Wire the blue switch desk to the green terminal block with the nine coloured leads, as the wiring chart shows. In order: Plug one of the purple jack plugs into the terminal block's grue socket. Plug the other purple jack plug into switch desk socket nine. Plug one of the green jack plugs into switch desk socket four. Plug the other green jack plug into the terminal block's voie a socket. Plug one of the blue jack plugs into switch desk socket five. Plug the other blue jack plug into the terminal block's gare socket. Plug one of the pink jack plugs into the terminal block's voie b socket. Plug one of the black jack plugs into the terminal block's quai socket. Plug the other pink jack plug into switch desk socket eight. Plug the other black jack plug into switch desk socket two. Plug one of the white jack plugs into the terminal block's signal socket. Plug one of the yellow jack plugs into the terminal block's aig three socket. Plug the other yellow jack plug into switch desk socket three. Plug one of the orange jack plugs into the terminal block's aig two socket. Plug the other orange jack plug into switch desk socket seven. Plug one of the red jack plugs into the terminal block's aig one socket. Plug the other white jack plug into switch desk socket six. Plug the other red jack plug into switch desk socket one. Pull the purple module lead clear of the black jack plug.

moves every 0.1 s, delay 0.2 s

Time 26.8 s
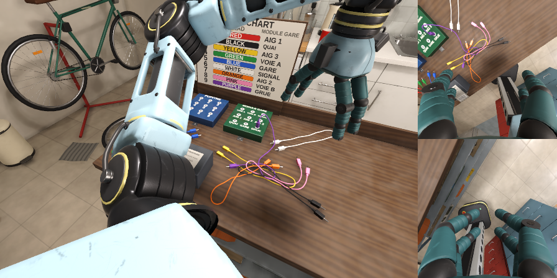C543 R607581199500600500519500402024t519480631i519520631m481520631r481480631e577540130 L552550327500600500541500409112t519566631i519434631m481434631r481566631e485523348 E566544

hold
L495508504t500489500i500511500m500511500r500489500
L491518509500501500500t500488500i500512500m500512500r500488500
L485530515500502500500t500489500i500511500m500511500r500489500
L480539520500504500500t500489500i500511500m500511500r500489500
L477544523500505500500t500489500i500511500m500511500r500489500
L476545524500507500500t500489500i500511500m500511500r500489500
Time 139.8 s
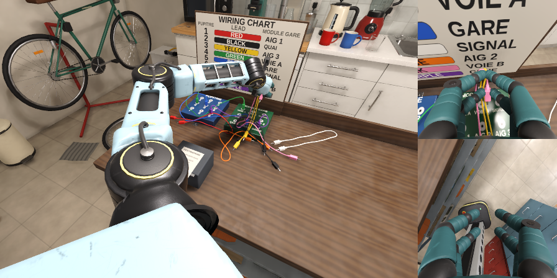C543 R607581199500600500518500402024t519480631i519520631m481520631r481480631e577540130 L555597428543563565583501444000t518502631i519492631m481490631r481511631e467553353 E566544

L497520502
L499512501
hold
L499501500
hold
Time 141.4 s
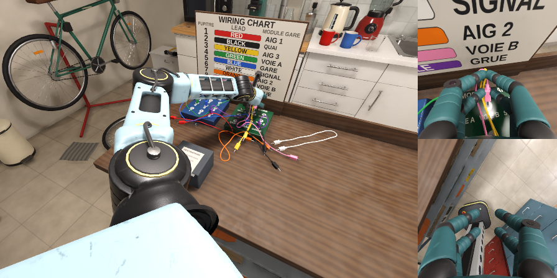C543 R607581199500600500518500402024t519480631i519520631m481520631r481480631e577540130 L552609429547560564580500441000t518502631i519492631m481490631r481511631e466555352 E566544

L494499492
L492499491
L491500490
L492503490
L494504491
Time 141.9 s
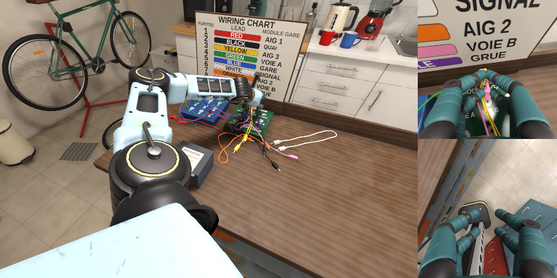C543 R607581199500600500518500402024t519480631i519520631m481520631r481480631e577540130 L551608428548559565580500441000t518502631i519492631m481490631r481511631e463554352 E566544

L496505494
L498506497m500532478
hold
L499504499
hold
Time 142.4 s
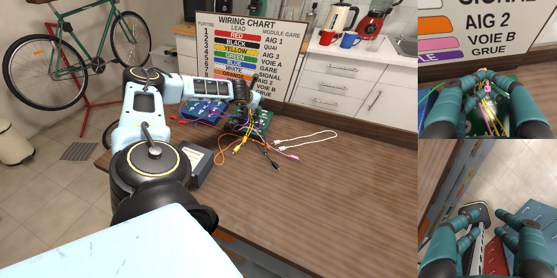C543 R607581199500600500518500402024t519480631i519520631m481520631r481480631e577540130 L549609425548560565580500441000t518502631i519492631m481491630r481510630e461553351 E566544

hold
Lm500533476
hold
Lm500534476
hold
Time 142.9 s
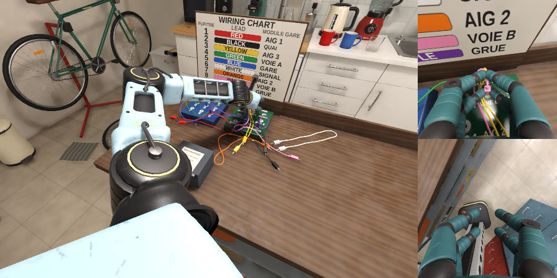C543 R607581199500600500518500402024t519480631i519520631m481520631r481480631e577540130 L549610425548559565580500441000t518502631i519492631m481490631r481511631e461554351 E566544

L499504499
L499507499
L499510499
L500512500
L500512501
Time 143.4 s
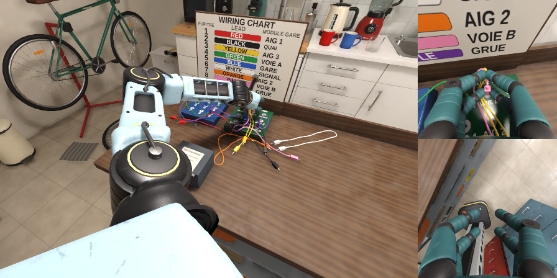C543 R607581199500600500518500402024t519480631i519520631m481520631r481480631e577540130 L549610425548559565580500441000t518502631i519492631m481490631r481511631e461554351 E566544

L501513502
L501511503
L501511503
L501512503
hold
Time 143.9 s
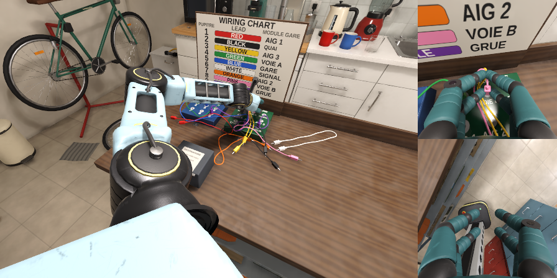C543 R608581199500600500519500402024t519480631i519520631m481520631r481480631e577540131 L550612426548559565580500441000t519502631i519492631m481490631r481511631e462554352 E566544

hold
hold
L500506502t500480487i500531479m500531480r500469480
L499501500t500494495i500516491m500517491r500483491
L499500500t500511500i500496499m500498499r500502499
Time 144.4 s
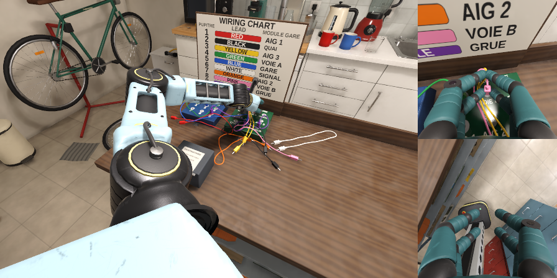C543 R608581199500600500518500402024t519480631i519520631m481520631r481480631e577540132 L550612426548559565580500441000t518502631i519492631m481490631r481511631e463554353 E566544

L499498499t500516500i500488500m500491500r500509500
L494492492t500518501i500486501m500490501r500510501
L488482483499500500500t500511501i500488501m500490501
L482469469496499502500t500503501i500495501m500495501r500503501
L480460458492497505500t500499500i500500501m500499500
